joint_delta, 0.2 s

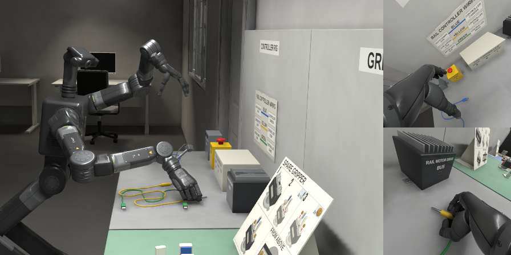R joints 46 63 -34 92 31 -75 92, 571 -515 858, 36 10 -93, 39 -92 5, 14, tips 17 27 106, 18 67 107, 6 43 73, -10 40 66, -22 39 59. L joints 116 -1 -56 72 60 -114 61, 502 -50 1210, 0 0 -100, -100 0 0, 96, tips 15 12 123, 21 -106 124, 4 -106 125, -13 -107 122, -28 -104 102. Torso joints 224. Base. Camera 386 -2471 1484, 8 98 -17, 100 -8 2

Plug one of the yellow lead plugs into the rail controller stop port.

R497499499499500503502493t500505500i500495500m500500501r500500500l500500500 L501499500499500500499500 B500500500
